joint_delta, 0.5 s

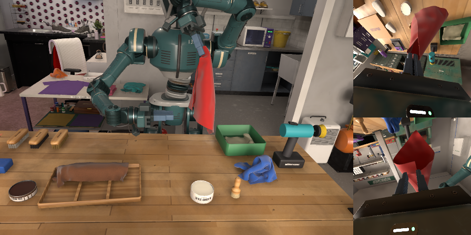R joints 48 30 -48 72 141 -65 -87, 525 -38 222, -5 100 2, -100 -5 0, 22. L joints 134 6 -105 77 101 -103 125, 500 61 457, 40 39 -83, -86 47 -20, 2. Torso joints 496. Base. Camera 1352 -60 604, -90 5 -43, 3 100 6

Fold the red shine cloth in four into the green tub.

R502488500490498501495500 L512458460451529487535498 B500500500
